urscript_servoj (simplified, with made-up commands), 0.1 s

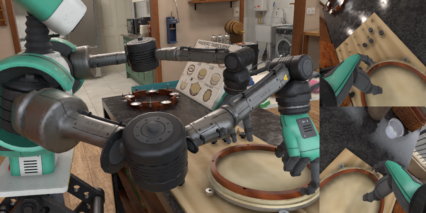R joints 81 45 -61 77 63 -109 105, 569 -301 94, -7 41 -91, 15 -90 -42, 83, tips 15 -3 124, 24 95 126, 6 95 125, -10 40 66, -21 39 60. L joints 102 -11 -95 46 94 -102 155, 536 -101 91, 7 -41 -91, 14 -90 41, 79, tips 15 1 125, 23 -92 126, 6 -95 125, -10 -40 66, -21 -39 59. Torso joints 277. Base. Camera 193 -840 444, 16 94 -30, 98 -19 -6
right: servoj([1.4105, 0.7931, -1.0726, 1.3493, 1.1064, -1.8976, 1.8242])
right: rq_move(36)
right: set_thumb([0.015, -0.003, 0.124])
right: set_index([0.024, 0.095, 0.126])
right: set_middle([0.006, 0.095, 0.125])
right: set_ring([-0.010, 0.040, 0.066])
right: set_little([-0.021, 0.039, 0.060])
left: servoj([1.7763, -0.1861, -1.6587, 0.7998, 1.6327, -1.7725, 2.6993])
left: rq_move(45)
left: set_thumb([0.015, 0.001, 0.125])
left: set_index([0.023, -0.092, 0.126])
left: set_middle([0.006, -0.095, 0.125])
left: set_ring([-0.010, -0.040, 0.066])
left: set_little([-0.021, -0.039, 0.059])
set_torso([0.277])
set_base([0.000, 0.000, 0.0000])

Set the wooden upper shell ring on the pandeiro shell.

right: servoj([1.3925, 0.8137, -1.0843, 1.3740, 1.1156, -1.8772, 1.8363])
right: rq_move(69)
right: set_thumb([0.015, 0.008, 0.125])
right: set_index([0.023, 0.089, 0.126])
right: set_middle([0.006, 0.091, 0.125])
right: set_ring([-0.010, 0.041, 0.065])
right: set_little([-0.021, 0.039, 0.059])
left: servoj([1.7583, -0.1890, -1.6640, 0.8090, 1.6242, -1.7585, 2.7129])
left: rq_move(51)
left: set_thumb([0.015, -0.002, 0.125])
left: set_index([0.023, -0.093, 0.126])
left: set_middle([0.006, -0.093, 0.125])
set_base([0.000, 0.000, -0.0001])
